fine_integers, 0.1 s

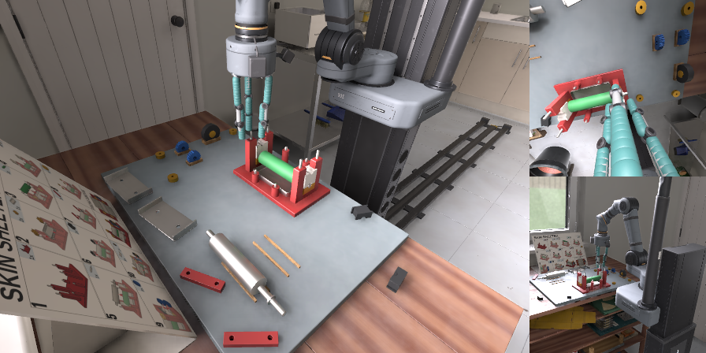R 529 -7 145, 1 0 -100, 52 -85 0, 38. Base. Camera 914 474 467, -54 -60 -60, -76 65 3
52936,-728,14517,-30229,-8547,-147,3757,0,0,0

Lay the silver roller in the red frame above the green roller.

54423,906,16517,-30226,-8535,-121,7359,-25,-1,0
